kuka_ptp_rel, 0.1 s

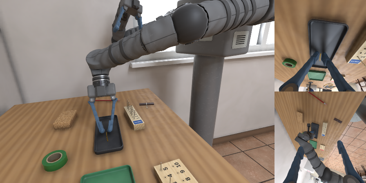R joints 66 34 -32 135 -149 141 -67, 413 -97 1141, 32 42 -85, -93 -4 -37, 124. L joints 81 4 -106 63 -143 109 -79, 616 77 821, 13 41 -90, -95 31 0, 10. Camera 729 560 1128, -43 -84 -33, -88 47 -5

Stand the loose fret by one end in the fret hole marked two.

; hold
